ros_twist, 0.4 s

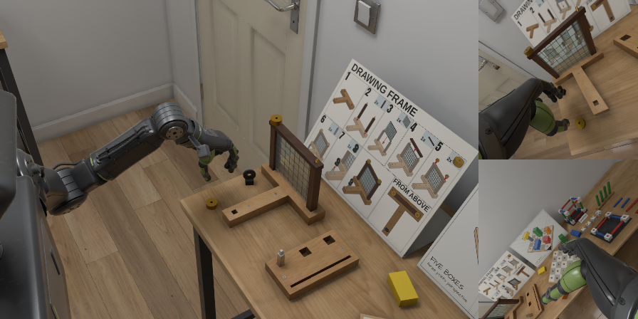R 470 -267 349, 46 81 -37, 78 -57 -26, 96, tips 15 -12 123, 21 106 124, 4 106 125, -13 107 122, -28 104 102. L 469 415 110, 1 0 -100, -96 -27 0, 46, tips 15 -16 124, 24 -77 126, 6 -78 125, -10 -40 66, -21 -39 60. Base. Camera 199 -534 1052, 24 70 -68, 94 -33 -1

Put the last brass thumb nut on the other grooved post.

right_twist: {linear: {x: -0.001, y: 0.000, z: 0.000}, angular: {x: 0.00, y: 0.00, z: 0.00}}
right_gripper: {position: 0.096}
right_thumb: {thumb_x: 0.000, thumb_y: 0.000, thumb_z: 0.000}
right_index: {index_x: 0.000, index_y: 0.000, index_z: 0.000}
right_middle: {middle_x: 0.000, middle_y: 0.000, middle_z: 0.000}
right_ring: {ring_x: 0.000, ring_y: 0.000, ring_z: 0.000}
right_little: {little_x: 0.000, little_y: 0.000, little_z: 0.000}
left_twist: {linear: {x: -0.055, y: -0.015, z: -0.141}, angular: {x: 0.00, y: 0.00, z: 0.15}}
left_gripper: {position: 0.046}
left_thumb: {thumb_x: 0.000, thumb_y: 0.000, thumb_z: 0.000}
left_index: {index_x: 0.000, index_y: 0.000, index_z: 0.000}
left_middle: {middle_x: 0.000, middle_y: 0.000, middle_z: 0.000}
left_ring: {ring_x: 0.000, ring_y: 0.000, ring_z: 0.000}
left_little: {little_x: 0.000, little_y: 0.000, little_z: 0.000}
cmd_vel: {linear: {x: 0.000, y: 0.000}, angular: {z: 0.000}}
